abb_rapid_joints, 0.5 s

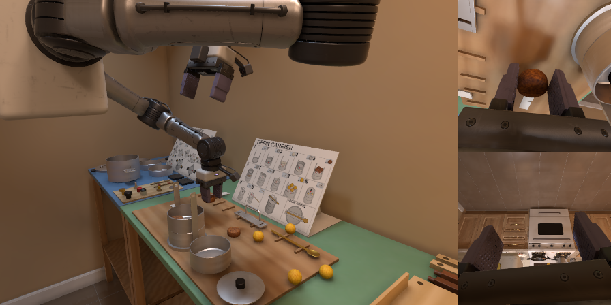R joints 79 52 -68 140 117 -104 81, 277 -196 1332, -36 0 -93, 18 -98 -7, 94. L joints 58 19 -98 92 57 -78 -2, 428 42 979, 0 7 -100, -99 -14 -1, 40. Torso joints 674. Base. Camera -31 -741 1331, 55 81 -21, 82 -57 -3
T_ROB_R: MoveAbsJ [78.8,51.6,-68.3,139.5,117.0,-103.7,81.2], vmax, fine, tool0;
T_ROB_R: g_MoveTo 94.0;
T_ROB_L: MoveAbsJ [58.0,19.5,-98.0,92.4,57.4,-78.1,-2.2], vmax, fine, tool0;
T_ROB_L: g_MoveTo 40.5;
Set_torso [674.4];
Set_base [0.0,0.0,0.0];

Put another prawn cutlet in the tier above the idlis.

T_ROB_R: MoveAbsJ [79.0,51.5,-68.2,139.5,117.2,-103.7,81.3], vmax, fine, tool0;
T_ROB_L: MoveAbsJ [63.5,15.6,-106.4,112.1,55.7,-83.7,-17.1], vmax, fine, tool0;
T_ROB_L: g_MoveTo 38.7;
Set_torso [673.4];
